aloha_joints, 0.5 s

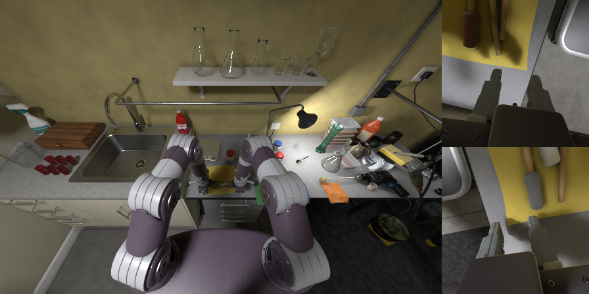R joints -13 56 27 90 -18 3 -60, 437 -107 836, 9 0 -100, 100 1 9, 35. L joints -15 49 32 91 -15 4 -58, 427 95 859, 9 -1 -100, -100 -3 -9, 36. Torso joints 824. Base. Head 0 48. Camera 23 0 1698, 67 0 -74, 0 -100 0
[-0.262, 0.849, 0.553, 1.586, -0.257, 0.069, -1.019, 0.38, -0.225, 0.975, 0.464, 1.567, -0.318, 0.051, -1.039, 0.37, 0.824, 0.000, 0.000, 0.000, -0.002, 0.838]

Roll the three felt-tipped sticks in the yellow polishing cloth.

[-0.264, 0.900, 0.611, 1.486, -0.315, 0.055, -0.986, 0.38, -0.225, 0.975, 0.463, 1.569, -0.317, 0.051, -1.040, 0.37, 0.824, 0.000, 0.000, 0.000, -0.003, 0.838]
